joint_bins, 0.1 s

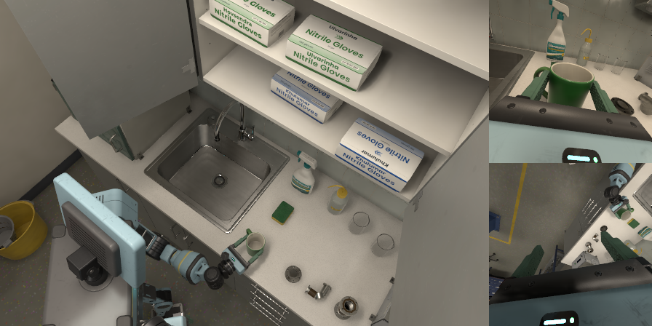R joints -3 146 61 78 -39 116 -139, 295 -253 1524, 18 0 -98, 0 100 0, 110. L joints 22 -2 -37 95 103 73 71, 523 150 1003, 84 55 -1, 55 -84 0, 77. Torso joints 515. Camera 409 -354 2547, 7 50 -86, 99 -14 1

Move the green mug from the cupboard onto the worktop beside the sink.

128 128 128 128 128 128 128 255 128 128 128 127 127 128 130 156 128
